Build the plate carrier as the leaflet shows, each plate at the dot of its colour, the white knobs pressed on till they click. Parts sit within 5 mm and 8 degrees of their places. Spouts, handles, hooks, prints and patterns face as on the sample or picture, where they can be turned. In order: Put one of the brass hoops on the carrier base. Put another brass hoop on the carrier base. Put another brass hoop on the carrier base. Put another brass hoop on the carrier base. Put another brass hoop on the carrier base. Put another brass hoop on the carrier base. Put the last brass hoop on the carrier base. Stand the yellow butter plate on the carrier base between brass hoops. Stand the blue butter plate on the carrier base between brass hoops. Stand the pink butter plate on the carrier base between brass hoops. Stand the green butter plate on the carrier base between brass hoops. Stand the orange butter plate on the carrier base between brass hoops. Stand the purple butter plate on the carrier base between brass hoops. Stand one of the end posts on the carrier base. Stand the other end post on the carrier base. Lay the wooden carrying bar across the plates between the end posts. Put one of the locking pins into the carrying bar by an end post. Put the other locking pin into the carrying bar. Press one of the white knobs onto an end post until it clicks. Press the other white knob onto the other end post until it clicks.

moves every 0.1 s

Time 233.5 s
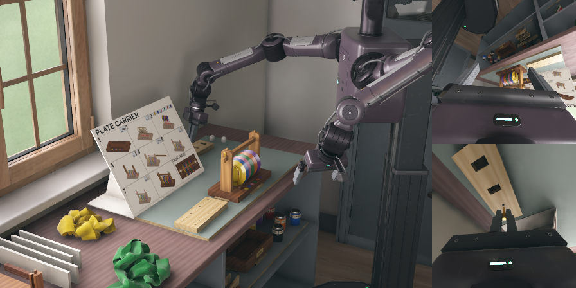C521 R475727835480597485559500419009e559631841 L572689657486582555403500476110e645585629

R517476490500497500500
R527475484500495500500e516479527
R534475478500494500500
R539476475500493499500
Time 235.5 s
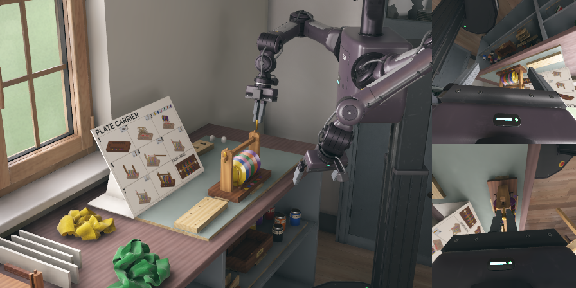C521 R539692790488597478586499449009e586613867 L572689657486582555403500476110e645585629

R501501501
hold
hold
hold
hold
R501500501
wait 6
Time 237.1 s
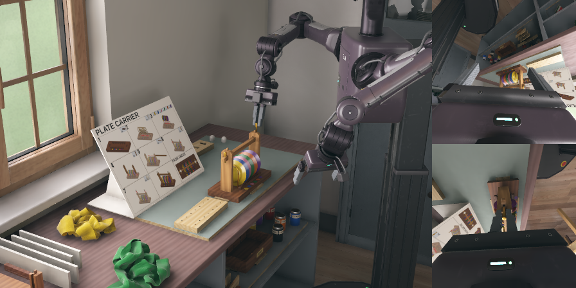C521 R539695790487597478586500449009e586615867 L572689657486582555403500476110e645585629

R499503497
R500500498
R501496500
R502492502
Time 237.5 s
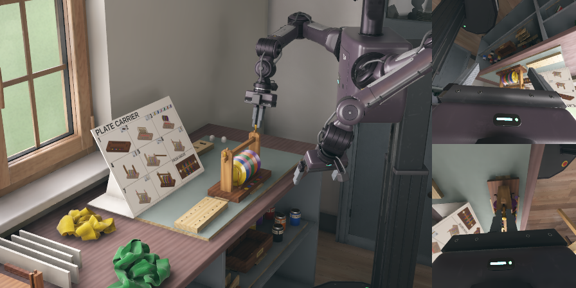C521 R538696789486597478587501450009e585615867 L572689657486582555403500476110e645585629

R503490504
R503490504
R502494502
R501498501
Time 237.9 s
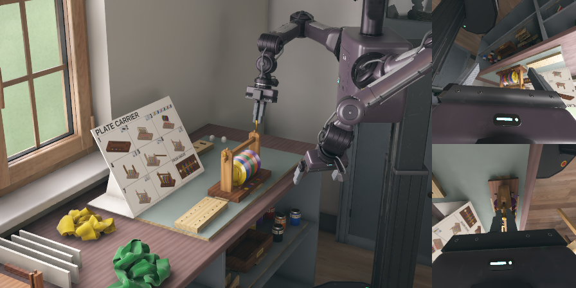C521 R539692790486597478587501450009e587614868 L572689657486582555403500476110e645585629

hold
hold
hold
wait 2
R501505501499501500500
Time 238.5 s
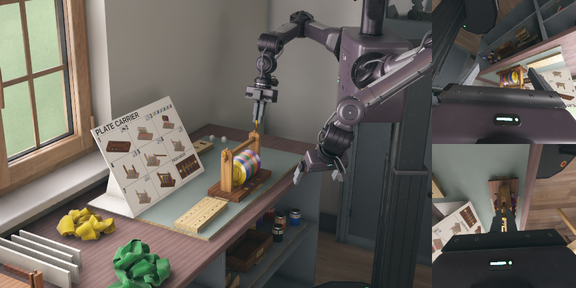C521 R539692790486597478587501450009e587614868 L572689657486582555403500476110e645585629

R501510501
R502510501499500500500
R501508500
R501505501
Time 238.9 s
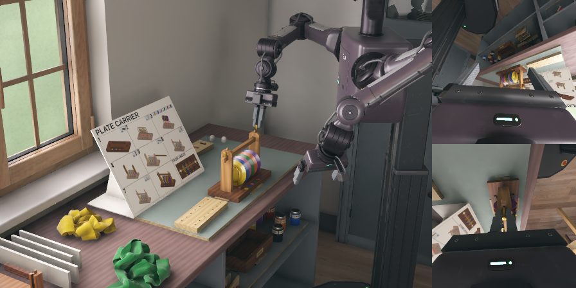C521 R539697791486596477586500449009e587616868 L572689657486582555403500476110e645585629

R501504501
R501504500
R501505500
hold
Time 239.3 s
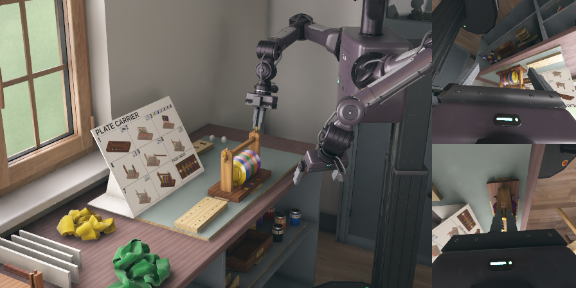C521 R539699790486596477586500450009e587617868 L572689657486582555403500476110e645585629

hold
hold
R501504501
R501508501e498499499
R501511501
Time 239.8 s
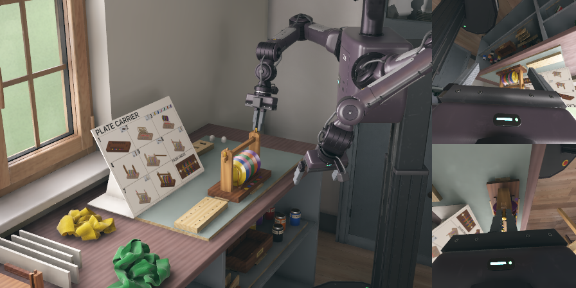C521 R539700790486596477586500450009e586617868 L572689657486582555403500476110e645585629

R501513501
R501513501
R501511501
R502507501
